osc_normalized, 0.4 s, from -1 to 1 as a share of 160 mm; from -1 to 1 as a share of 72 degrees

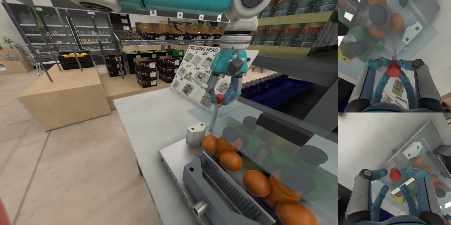R 342 -195 1010, -1 0 -100, 46 89 -1, 44, tips 0 -29 123, 28 0 123, 0 28 123, -29 0 123. L 485 66 979, 0 -1 -100, -84 55 0, 24, tips 0 18 122, 19 0 122, 0 -20 122, -19 0 122. Base. Head 30 34. Camera 152 44 1130, 72 41 -56, 50 -87 0

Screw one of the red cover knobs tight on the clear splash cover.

[0.001, 0.010, -0.152, 0.000, -0.001, 0.029, 0.30, 0.000, 0.000, 0.000, 0.000, 0.000, 0.000, 0.000, 0.000, 0.000, 0.000, 0.000, 0.000, 0.000, 0.000, 0.000, 0.000, 0.000, 0.000, 0.85, 0.000, 0.000, 0.000, 0.000, 0.000, 0.000, 0.000, 0.000, 0.000, -0.007, 0.000, 0.001, 0.000, 0.000, 0.000, 0.000, 0.000]
